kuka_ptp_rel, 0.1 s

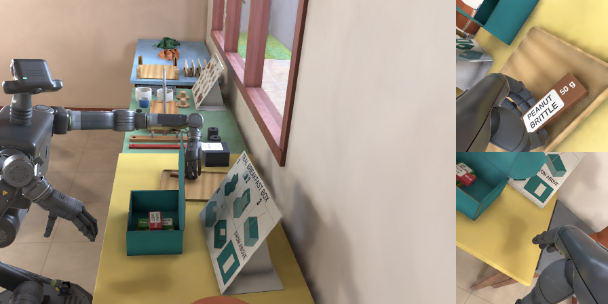R joints -25 65 87 138 95 -104 24, 274 -415 195, 0 0 -100, 100 0 0, 96, tips 15 -12 123, 21 106 124, 4 106 125, -13 107 122, -28 104 102. L joints 90 28 -69 35 110 -92 -103, 642 244 20, 13 -4 -99, 29 96 -1, 35, tips 17 -23 124, 21 -73 125, 4 -72 125, -13 -70 122, -28 -70 109. Torso joints 172. Base. Camera 503 -1443 925, 15 89 -42, 99 -14 7

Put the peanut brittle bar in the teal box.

R: PTP_REL {A1 0.03, A2 0.01, A3 0.07, A4 -0.01, A5 0.06, A6 -0.05, A7 0.01}
L: PTP_REL {A1 0.25, A2 0.89, A3 -0.48, A4 2.04, A5 0.63, A6 0.25, A7 1.26}
L: GRIP(19.9)
L: SET_index({index_x 0.0, index_y 0.9, index_z -0.5})
L: SET_middle({middle_x -0.1, middle_y 1.5, middle_z -0.5})
L: SET_little({little_x 0.0, little_y 1.3, little_z 0.0})
